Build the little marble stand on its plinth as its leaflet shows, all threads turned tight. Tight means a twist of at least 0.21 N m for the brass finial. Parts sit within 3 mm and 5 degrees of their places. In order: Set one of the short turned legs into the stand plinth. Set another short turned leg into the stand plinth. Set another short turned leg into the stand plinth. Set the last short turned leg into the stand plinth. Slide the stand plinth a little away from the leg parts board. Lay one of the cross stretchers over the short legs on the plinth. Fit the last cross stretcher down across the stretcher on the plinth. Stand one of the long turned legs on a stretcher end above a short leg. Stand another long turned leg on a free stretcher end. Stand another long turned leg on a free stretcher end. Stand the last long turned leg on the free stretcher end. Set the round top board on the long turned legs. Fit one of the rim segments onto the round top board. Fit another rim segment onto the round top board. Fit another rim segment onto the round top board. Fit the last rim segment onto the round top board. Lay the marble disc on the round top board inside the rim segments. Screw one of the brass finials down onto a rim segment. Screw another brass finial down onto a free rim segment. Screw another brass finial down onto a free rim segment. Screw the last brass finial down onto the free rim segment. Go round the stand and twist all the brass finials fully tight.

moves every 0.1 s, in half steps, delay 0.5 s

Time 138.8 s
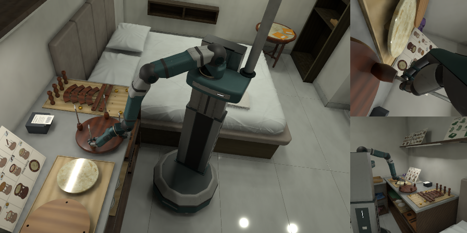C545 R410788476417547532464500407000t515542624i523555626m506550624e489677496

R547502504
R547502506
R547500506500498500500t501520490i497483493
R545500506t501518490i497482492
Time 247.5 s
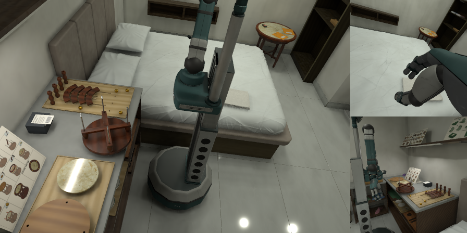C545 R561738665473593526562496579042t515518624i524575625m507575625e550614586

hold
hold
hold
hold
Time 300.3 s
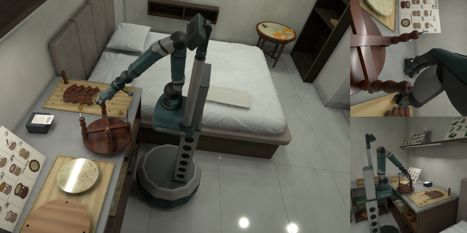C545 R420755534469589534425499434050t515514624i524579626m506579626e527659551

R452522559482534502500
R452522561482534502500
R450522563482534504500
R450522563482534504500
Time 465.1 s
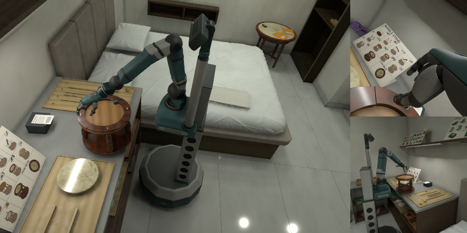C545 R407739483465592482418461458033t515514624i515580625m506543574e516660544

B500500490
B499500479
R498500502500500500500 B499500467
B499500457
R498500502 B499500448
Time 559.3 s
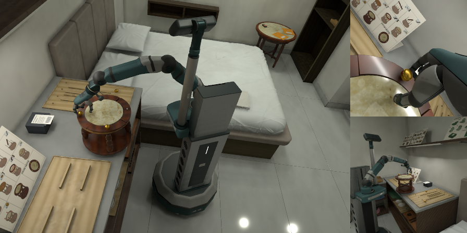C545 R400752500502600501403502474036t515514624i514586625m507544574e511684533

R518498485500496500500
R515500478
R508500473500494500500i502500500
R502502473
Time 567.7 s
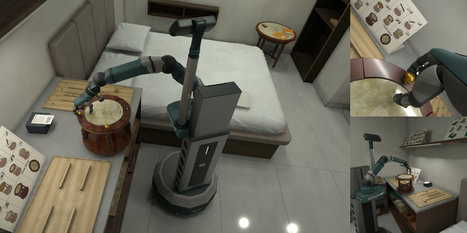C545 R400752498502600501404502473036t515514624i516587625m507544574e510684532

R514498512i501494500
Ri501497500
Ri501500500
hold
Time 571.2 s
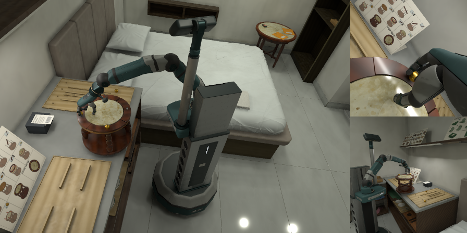C545 R405752494502600501404502471034t515514624i516582626m507544574e513681531

R489500510500502500500i499495500
R491500511i500494500
R494500513500502500500i500494500
R496498513500502500500i501493500
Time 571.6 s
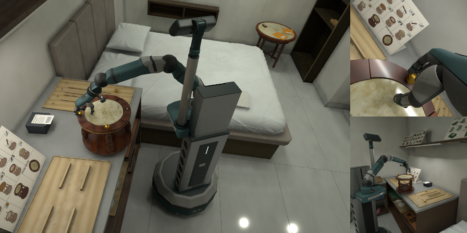C545 R402752495502600501404502472036t515514624i514586625m507544574e511683531

R496498515i500493500
R498500516500502500500i500492500
R502500516500504500500i500491500
R504500516
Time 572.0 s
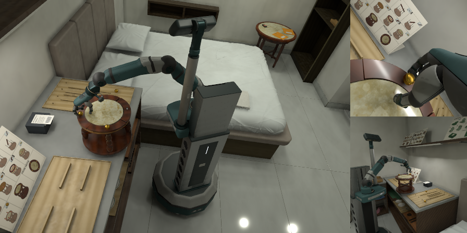C545 R400752496502600501404502473035t515514624i514584625m507544574e510685531

R506498515i501490499
R508498513500502500500i501490499
R512500511i501490499
R513500508
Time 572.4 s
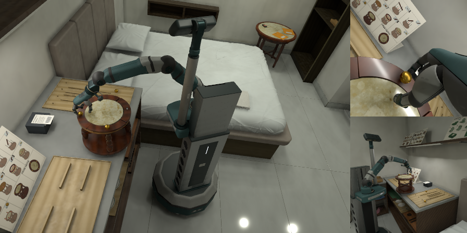C545 R399752498502600501403502474034t515514624i514583625m507544574e510685532

R515498506i502491500
R514498502
R514498500
R514500498i502497500
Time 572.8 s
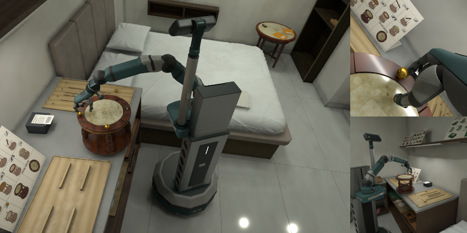C545 R400752502502600500403502476032t515514624i514579625m507544574e511683533

R514500496i501500500
R514500496i501503500
R511500494i500505500
R511500490500498500500i500505500
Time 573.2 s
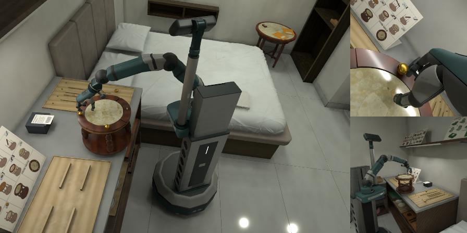C545 R402752503502600500403502476029t515514624i515573625m507544574e513681534

R509500491i499506500
R507500489500498500500i500506501
R504500487500498500500i500506501
R504500485i500507501
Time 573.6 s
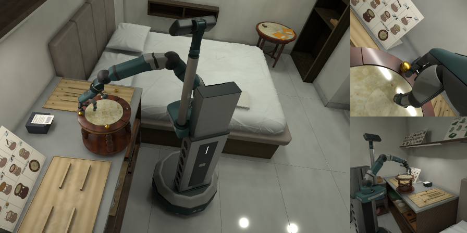C545 R405752502502600500403502475029t515514624i516573625m507544574e515680534

R502500486500496500500
R500502486i500508500
R496502486i500509500
R494502487
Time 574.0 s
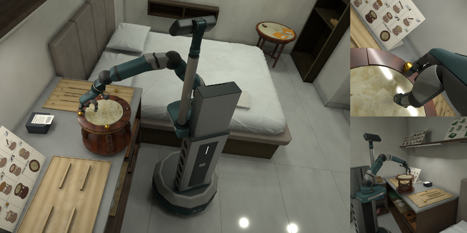C545 R407752500502600500403501474030t515514624i515575625m507544574e516679534

R492502487500498500500i500510500
R490502487i500512500
R488500487500498500500
R485500492i499513500
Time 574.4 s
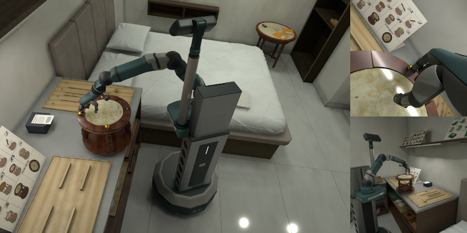C545 R407752498501600500404501473030t515514624i515575625m507544574e516679533

R484500498i498511500
R486500502
R486500502i498504500
R488500504i498499500
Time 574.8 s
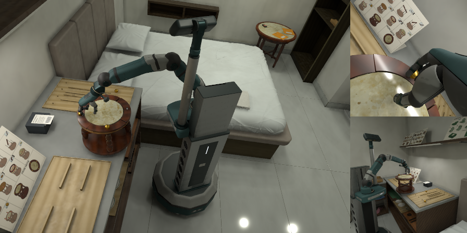C545 R406752495502600500404502472031t515514624i517578625m507544574e515680532

R489498506500502500500i499497500
R489500508i499495500
R489500508i500494500
R491500509500502500500i500493500
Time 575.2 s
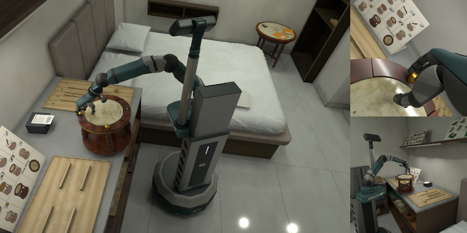C545 R403752494502600501404502471037t515514624i515588625m507544574e512683531

R493500511i500493500
R496498515i500493500
R496498517500502500500i500493500
R498498516i500492500
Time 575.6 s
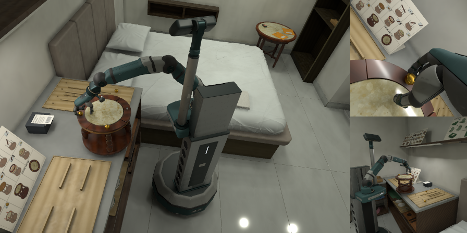C545 R401752495502600501404502472035t515514624i514585625m507544574e511684531

R500500516500504500500i500491500
R504500516i500490499
R506498515
R508498515500502500500i501490499
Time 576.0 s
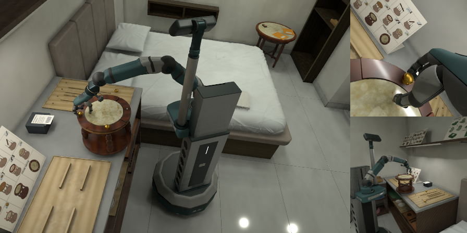C545 R399752497502600501404502473034t515514624i515584626m507544574e510685532

R512498511i501490499
R513500508
R513500506i502491500
R515498504500500500500
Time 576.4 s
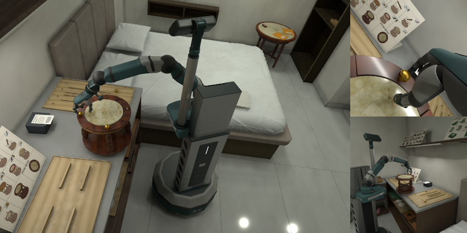C545 R399752500502600501403502475033t515514624i514582625m507544574e510684533

R514498500i502496500
R514500498i501501500
R512500498i500504500
R512500496i500505500
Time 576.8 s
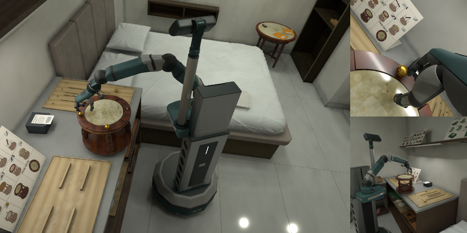C545 R401752502502600501403502476030t515514624i514576625m507544574e512682534

R511500494500498500500i500506501
R511500492i500505501
R511500488i500505501
R508500487500498500500i501504500
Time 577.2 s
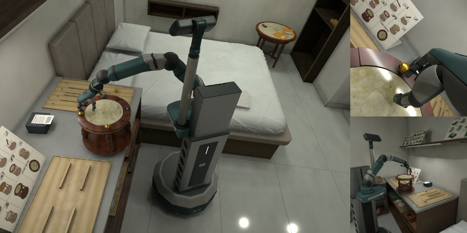C545 R404752502502600500403502476029t515514624i516574625m507544574e514680534

R506500485500496500500i501504500
R506500483i502505500
R504500481
R502500482500496500500i502507500
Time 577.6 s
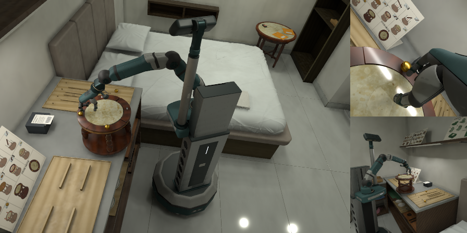C545 R406752502502600500403501475031t515514624i514577625m507544574e516679534

R498502484
R496502484i500508500
R492500487500498500500i499509500
R490500487i499510501
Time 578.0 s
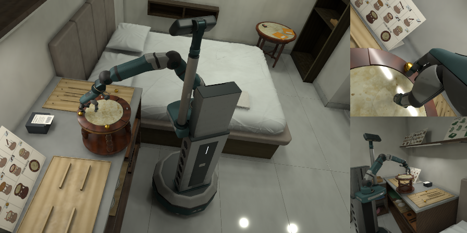C545 R407752499501600500403501474031t515514624i516576625m507544574e516679533

R488500489i498510501
R487500492i498511501
R498500500500500500500i498512500
R501500506
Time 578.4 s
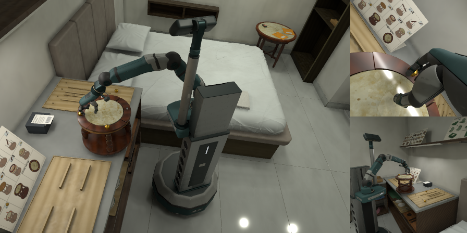C545 R407752496502600501404502472030t515514624i517576625m507544574e515679532

R501500508i498509499
Ri498505499
hold
Ri498503499
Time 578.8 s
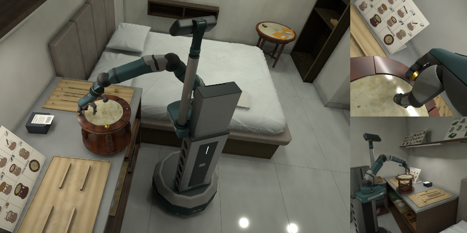C545 R406752495502600500404502471032t515514624i516580626m507544574e514680532

Ri498502500
R497498505i497501500
R496498501500500500500i497500500
R495498497i498500500
R494498499i499500500
R490498503i500499500
R489498506
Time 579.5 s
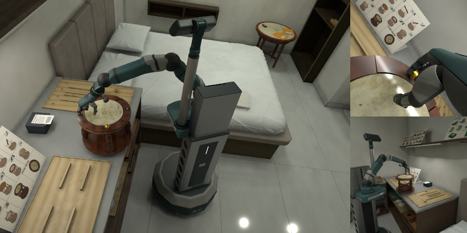C545 R406752495502600501404502471034t515514624i516583625m507544574e515680532

R487500506
R485500506i499501500
R485500508
R485500508498502500500i499505500
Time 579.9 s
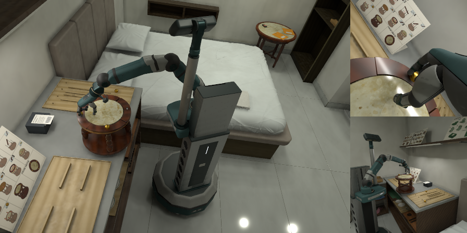C545 R405752494502600501404502471033t515514624i514581626m507544574e514681531

R484500512498504500500i498508500
R500500502500500500500i498510500
R504500499i497512500
Ri497511500
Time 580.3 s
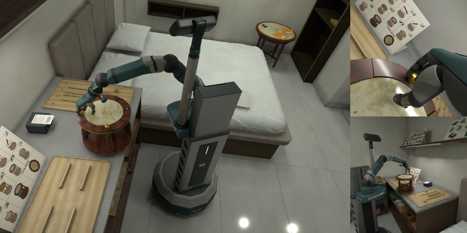C545 R403752494502600501404502471030t515514624i516574625m507544574e512683531

hold
hold
Ri500499500
R500494500498502500500i500497500
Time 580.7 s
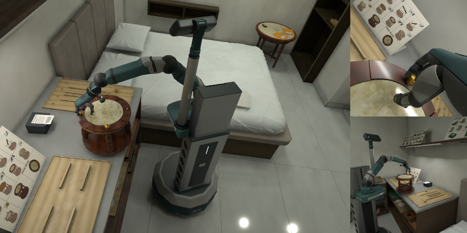C545 R403752494502600501404502471032t515514624i515578625m507544574e512683531

R499486496i501496500
R500468500t500503500i501498500
R501448510500502500500t500508500i502495500m500500499
R505450540500506500500t501513499i502490500m500500497
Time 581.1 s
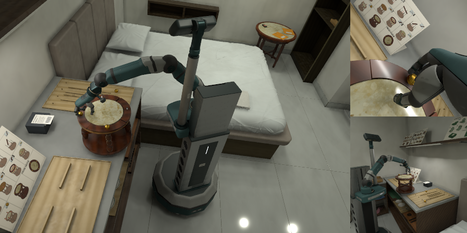C545 R403752494502600501404502471035t515514624i513585625m507544574e512683531

R511472579500512500500t500502500i501495500m499500501
R517492607500516500500t500499500
R518502617500518500500t499495501i499500500m500500502
R518504617500518500500
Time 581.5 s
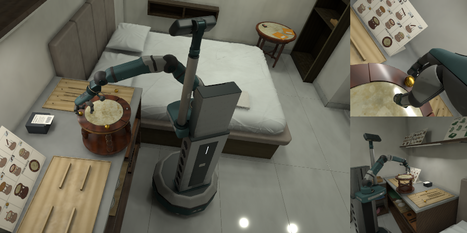C545 R403746494502600500404502472031t515517624i515582625m507544574e513682531

R516504619500520500500
R516504621500520500500
R516506621500520500500
R516512619502520500500
